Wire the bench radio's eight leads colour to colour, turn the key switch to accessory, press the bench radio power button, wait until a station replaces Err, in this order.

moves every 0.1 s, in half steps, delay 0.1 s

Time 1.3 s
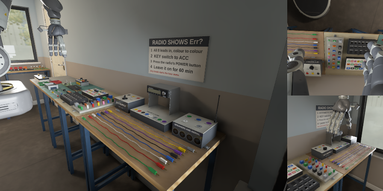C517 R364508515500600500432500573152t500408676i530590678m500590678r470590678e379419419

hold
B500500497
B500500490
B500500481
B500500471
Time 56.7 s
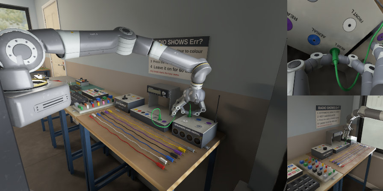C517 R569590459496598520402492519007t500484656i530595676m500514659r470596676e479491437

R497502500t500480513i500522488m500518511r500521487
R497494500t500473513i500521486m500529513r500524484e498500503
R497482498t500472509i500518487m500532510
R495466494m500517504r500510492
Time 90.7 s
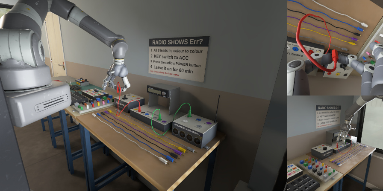C517 R462563489493598518413485547006t500483657i530594676m500513660r470594676e387445447

Ri500505498r500505498
R516492515502500497500t500504498i500507497m500493496r500507497
R548478549506498492500t500507496m500488493
R570470579507498490500t500509496i500501500m500485492r500500499
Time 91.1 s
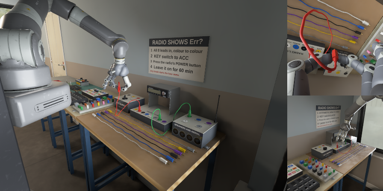C517 R467560494496598520412486546006t500483657i530601674m500513660r470601674e390446448

R571476595507498490500t500510495i500497501m500484491r500498501
R558490602507498490500t500512494i500495502m500481489r500496502
R545500610506498492500t500513492m500478486r500496502e535554537
R538510615505498494500t500515491i500498501m500476484
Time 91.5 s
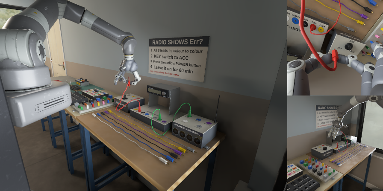C517 R480557513501597524411490545006t500484657i530597675m500513660r470598675e397451453

R538518615505498494500t500517490i500498501m500473481
R540532599t500519488m500470478
R537554574504500498500r500499500
R528572549504500498500t500519488
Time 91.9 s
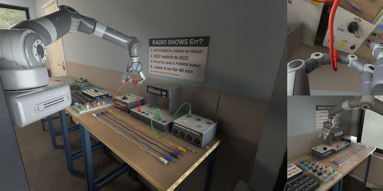C517 R490565538504597525410492544006t500484657i530595676m500513660r470595676e412470462

R516580525
R507572508
R502556501
R500536500
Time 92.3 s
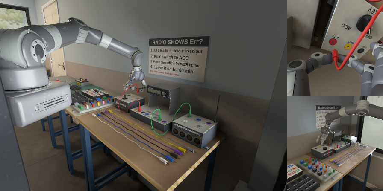C517 R492579541504596526410492544005t500484657i530595676m500513660r470595676e416478465

R500516500
R500504500
hold
hold
Ri500514493m500469477r500512494
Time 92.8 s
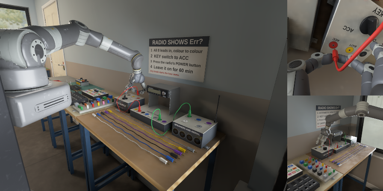C517 R492582541504596527410492543005t500484657i530595676m500513660r470595676e416481465

Ri500519489r500519489
Ri500518489r500518489
Ri500517487r500518488
Ri500514489r500512491
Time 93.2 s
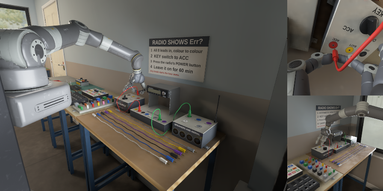C517 R492582541504596527410492543005t500484657i530615664m500513660r470615664e416481465

Rr500510492
Ri500506496r500506495
hold
hold
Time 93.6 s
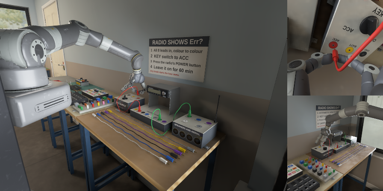C517 R492582541504596527410492543005t500484657i530627655m500513660r470626655e416481465

R502500501488500506500
R503502502474498511500
R507504500471498511500
R506506499481500508500
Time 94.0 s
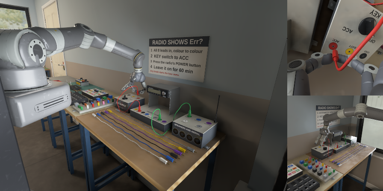C517 R493583541499599512410493544005t500484657i530625657m500513660r470626655e427487465

R501508498492500504500
R500510500498500503500
R502510501
R501510498
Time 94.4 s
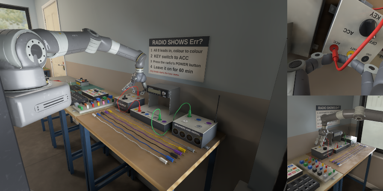C517 R493584541496600508411493544005t500484657i530625657m500513660r470626655e431490465

R498508499
hold
R500502500
hold
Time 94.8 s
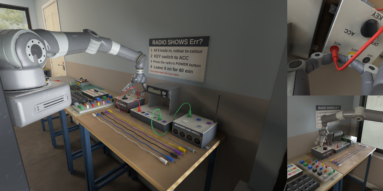C517 R493586541496600508411493544005t500484657i530625657m500513660r470626655e431491464

hold
hold
R500508500
R500514500
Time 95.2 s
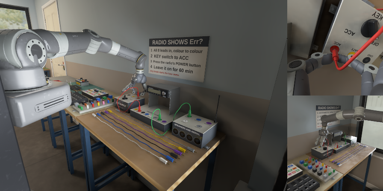C517 R493586541496600509411493544005t500484657i530625657m500513660r470626655e431491465

R500518500
R498520499
R498524499
R498528499
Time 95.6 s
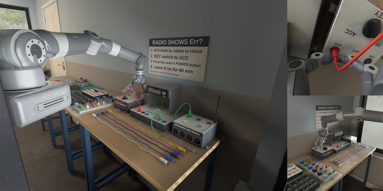C517 R493588542496600509411493544006t500484657i530625657m500513660r470626655e432493465

R500532497
R498530496
R498524496
hold
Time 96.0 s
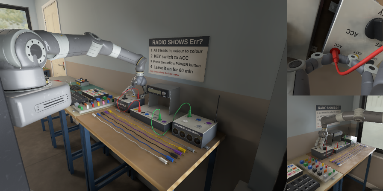C517 R493590542496600509411493544006t500484657i530625657m500514660r470626655e433495465

hold
R498514496t500510494m500482490
R498508496t500500501i500501500m500499500
R499502494t500498500m500501500
R498492493t500497500m500503500
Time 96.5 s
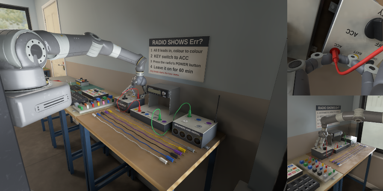C517 R493590542496600508411493544007t500484657i530625656m500514660r470626655e433495464

R496480495t500496500m500503500
R494466498t500492500m500507500
R487450500t500484500i500499501m500517499r500499501
R480434500t500481505m500522507
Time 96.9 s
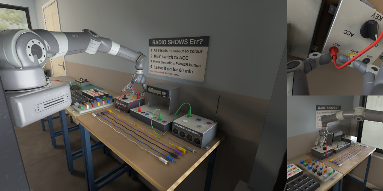C517 R492585541496600509411493544019t500478658i530626656m500520660r470626656e431491465

R471418498t500481511m500520512r500499501
R462410494t500487511
R451420485498494499500
R438442473498486499500
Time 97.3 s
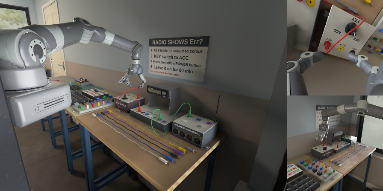C517 R485567540496600509410493544061t500458668i530625657m500542671r470625656e423478464

R422474458498476499500t500499501e409450488
R410504446497468498500
R405520440497466498500
R403524436497464498500
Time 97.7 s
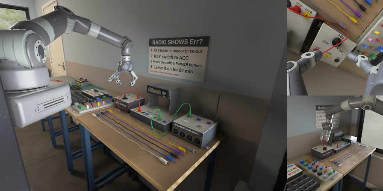C517 R464563528496600508403495522064t500455670i530625657m500543672r470625657e397464459

R404524434497462498500
R403526436495462496500
R405528437495462496500t500499500
R407532437497460498500
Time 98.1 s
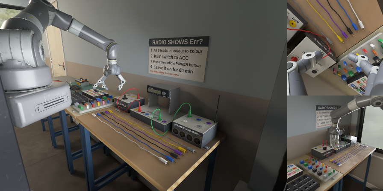C517 R445568516497600505400497496063t500456670i530625657m500543672r470625657e382459454

R413538439497454498500e428494465
R417544444495450496500
R419550448495448496500
R424556452497448498500
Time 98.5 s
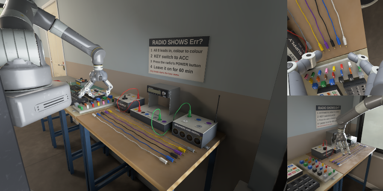C517 R426577502498600502408499461064t500455670i530625657m500543672r470625657e365457445

R438568465497454498500
R453578482497464498500
R470580500498478499500e482552514
R486570509500488500500e493552520
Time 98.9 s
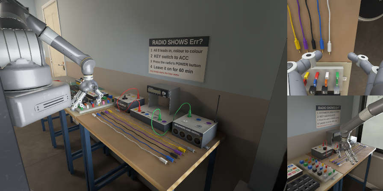C517 R413593496500600500425500434064t500455670i530625657m500543672r470625657e356462442

R495540506500494500500
R500510503
hold
hold
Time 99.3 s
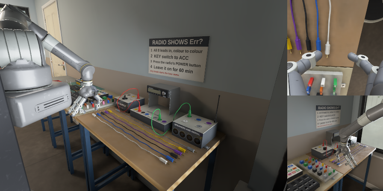C517 R412600497500600500428500431064t500455670i530625657m500543672r470625657e355470445

hold
Re485518496
Re466542492
Re463548489
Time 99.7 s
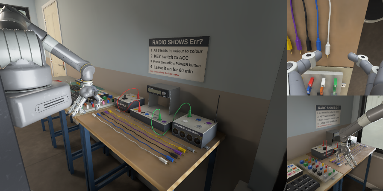C517 R412600497500600500428500431064t500455670i530625657m500543672r470625657e351474444

Re467548490
Re470550490
Re471552488
Re471558488
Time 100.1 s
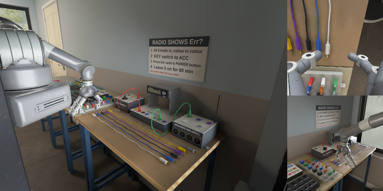C517 R412600497500600500428500431064t500455670i530625657m500543672r470625657e345485441

Re476560489
Re478556486
Re484546488
R500500500
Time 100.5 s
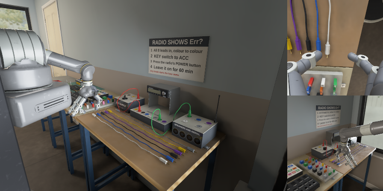C517 R412601497501600500428500431064t500455670i530625657m500543672r470625657e341495439

hold
hold
hold
hold
R497520498500506500500
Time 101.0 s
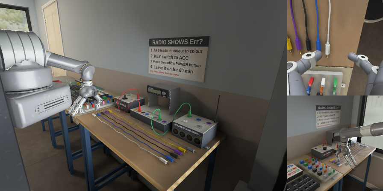C517 R412601497500600500428500431064t500455670i530625657m500543672r470625657e340497439

R492538494500512500500
R495540494500510500500e496526499
R497530498e498522499
R497520498502498501500e500512500
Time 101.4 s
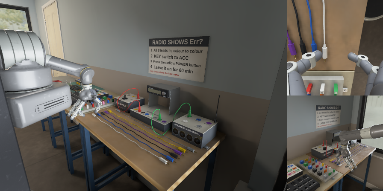C517 R411608496500600500423500436064t500455670i530625657m500543672r470625657e340502439

R493510492502496501500e493510492
R488504483500492500500e485502486
R480504477500488500500t500501500
R480500477499488502500
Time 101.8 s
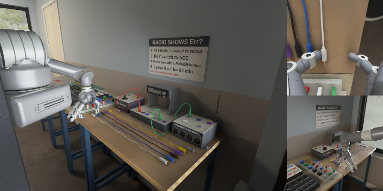C517 R409610494500600501426501432064t500454670i530625657m500541672r470625657e337503436

R486500482499490502500
R495498494500492500500t500502500
R503496502
Rt500501500
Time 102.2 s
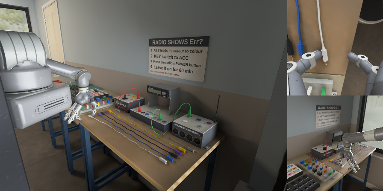C517 R406609491500600501431500427064t500455670i530625657m500542672r470625657e335502434

R503498502
hold
hold
R504500501500494500500t500502498m500496494
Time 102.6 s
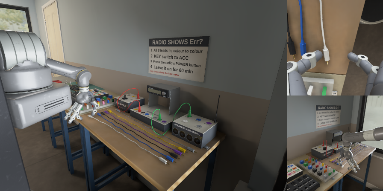C517 R407609492500600500431500427063t500456670i530625657m500542672r470625657e336502435

R508502503500488500500t500505492m500495493
R508502503500488500500m500496492
R508500503500488500500t500503494m500496493
R505502504500490500500t500501497m500496495
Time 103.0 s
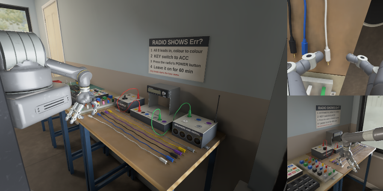C517 R409609492500600500437500422053t500461663i530625657m500537664r470625657e337503436

R505506504500492500500t500501497m500495497
R505510504t500501497m500496499
R505510504t500502498m500495500
R504508505t500503499m500495500
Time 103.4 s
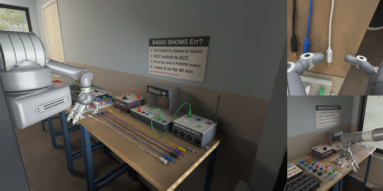C517 R409610493500600500441500419046t500462659i530625657m500532660r470625657e337504436

R504508505t500504500m500495500
R504508505m500495500
R504506505t500503500m500495500
R505504504t500506501m500495500
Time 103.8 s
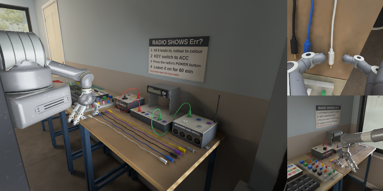C517 R410612495500600500441500419036t500467657i530625657m500526660r470625657e339506438

R505504504m500495500
Rt500505500m500495500
R502502504t500504500m500495500
R502502504t500504500m500495500
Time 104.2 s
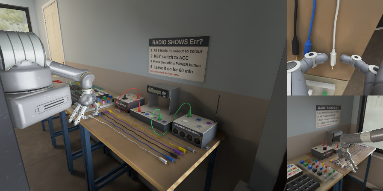C517 R411613495500600500441500419026t500471658i530625657m500521660r470625657e339506438

R504502505t500504500m500495500
Rt500504500m500495500
R502502504t500504500m500495500
Rt500505500m500495500
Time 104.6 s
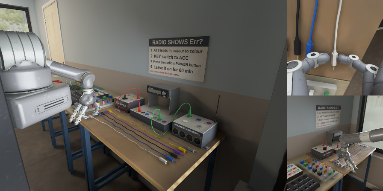C517 R412613496500600500441500419015t500476658i530625657m500514660r470625657e340506439

Rt500505500m500495500
Rt500500499m500499500
Rt500501499i500499501m500497498r500499501
R498502499t500502498i500496503m500496497r500496504
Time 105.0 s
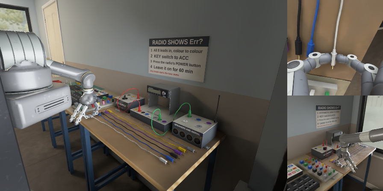C517 R412613497500600500441500419010t500479658i530625657m500512660r470625657e340506439

R498498496i500494505r500494506
R495494494t500504499i500494505m500495498r500493506
R484490488500502500500i500492506r500494504e483498482
R469488481500506500500r500496503
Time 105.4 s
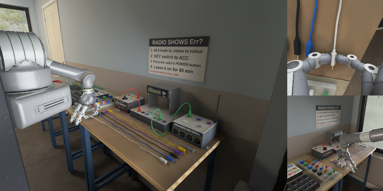C517 R411612495500600500441500419007t500480657i530618662m500510659r470618663e338506437

R448488473500508500500t500503499i500494504m500496498
R434490467500510500500t500504499i500493504m500494498r500501500
R449496471500508500500i500492505m500493497r500500499
R473508477t500505498i500492505m500492496r500498501
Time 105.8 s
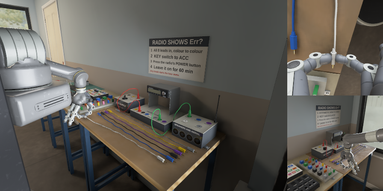C517 R401610490500600501436500423006t500481657i530611667m500510659r470612667e332502430

R491514486497502500500t500505498i500492505r500494504
R499514494i500492505r500492505
R503510500i500493503m500491496r500492505
Rm500492496r500494503
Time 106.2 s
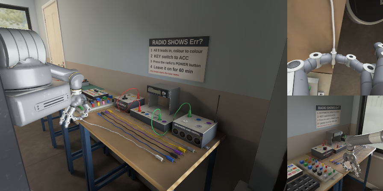C517 R397612487500600500435500424005t500481657i530600674m500510660r470606671e330502427

R500504500i500497501r500495503
Ri500498501r500496502e497508498
Rr500496502
hold
